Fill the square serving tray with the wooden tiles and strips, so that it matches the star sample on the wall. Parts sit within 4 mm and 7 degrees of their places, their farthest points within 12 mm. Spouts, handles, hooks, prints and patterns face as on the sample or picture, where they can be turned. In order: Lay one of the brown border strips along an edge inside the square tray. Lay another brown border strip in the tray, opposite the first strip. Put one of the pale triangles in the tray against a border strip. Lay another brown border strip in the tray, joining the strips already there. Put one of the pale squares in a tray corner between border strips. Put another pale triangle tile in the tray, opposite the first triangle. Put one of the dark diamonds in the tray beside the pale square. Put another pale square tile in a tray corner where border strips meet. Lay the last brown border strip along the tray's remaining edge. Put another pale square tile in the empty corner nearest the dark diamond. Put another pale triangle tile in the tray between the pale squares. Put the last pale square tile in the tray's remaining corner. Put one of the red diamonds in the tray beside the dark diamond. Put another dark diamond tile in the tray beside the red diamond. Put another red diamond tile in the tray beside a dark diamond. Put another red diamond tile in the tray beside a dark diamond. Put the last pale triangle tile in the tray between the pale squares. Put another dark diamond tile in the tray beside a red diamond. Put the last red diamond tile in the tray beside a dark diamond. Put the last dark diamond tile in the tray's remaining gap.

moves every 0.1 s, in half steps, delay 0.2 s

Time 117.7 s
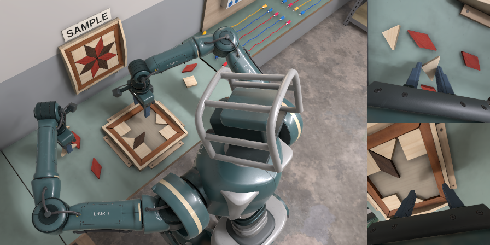C557 R482750433499600500443499582061e553682455 L422750384499600501575501433033e429708311

R577500573502512499500 L625500522499504498500e498494532
R577500573502512499500 L625502522501506497500e500492545
R577500573499512498500 L624500520e502490553
R575500574499512498500 L624500520500504500500
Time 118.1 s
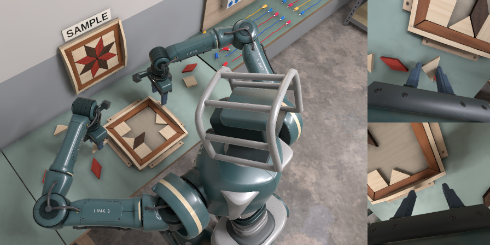C557 R499750448499600501451499587061e571682463 L448750389500600500572500431033e429707317

R575500574500512500500 L624500520500506500500
R573500569500512500500 L617500519
R565500563502512499500e567506504 L607500518499504498500
R555504551501508497500e552504501 L588504514499504498500
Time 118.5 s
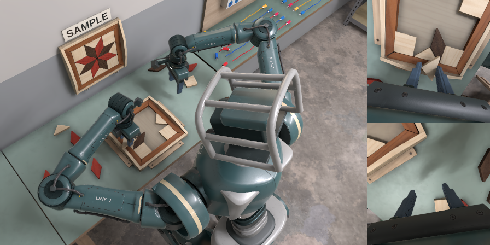C557 R514750463499600500459500591061e589685467 L474750393499600500570501428033e431705332

R542512539500506500500e541510502 L568512511
R530520528500504500500 L547518508
R518522518 L530522505500502500500
R509518509502502499500 L515518504
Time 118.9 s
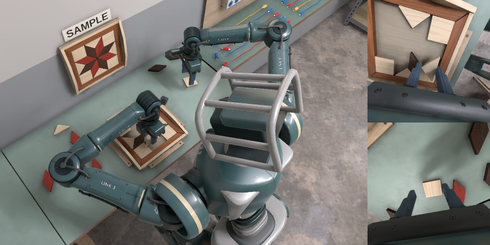C557 R523751471499600500463500593061e598687467 L488751395500600500569500427033e435705345

hold
L500502500502500499500
L500500500
hold
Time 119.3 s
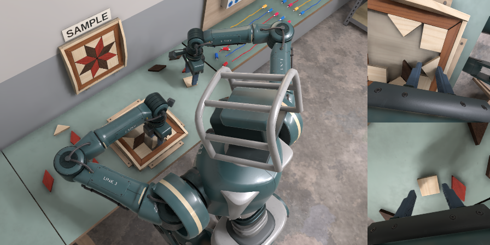C557 R525754473499600500464499593061e599688467 L491754396500600500568500427033e435706346

R500506500 L500502500
R501516502 L500508500
R500524500 L500514500
R500524500 L500514500
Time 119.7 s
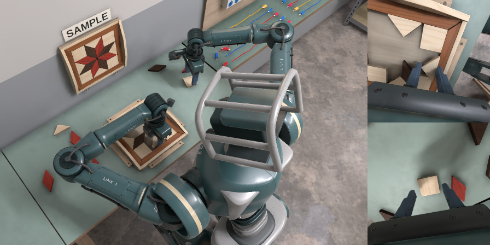C557 R525755473499600501464499593061e599688468 L491755396500600500568500427033e435707346

R500518500 L499512498
R500512500 L499510498
R500508500 L502508499
R500504500 L504504498
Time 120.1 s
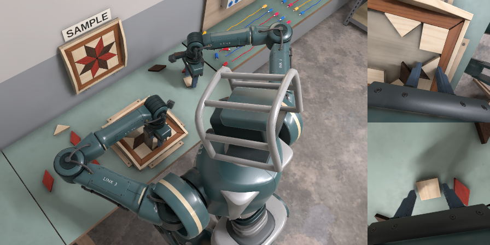C557 R525759473499600501464499593061e598690468 L491758396500600500568500427033e435708346

hold
L501500497
hold
hold
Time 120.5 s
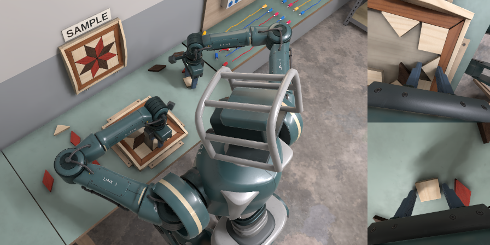C557 R525760473499600501464499593061e598690468 L491758395500600500568500427033e435708346

hold
R500500500498500501480 L500500500500500500510
L500500500500500500506
R500500500500500500500
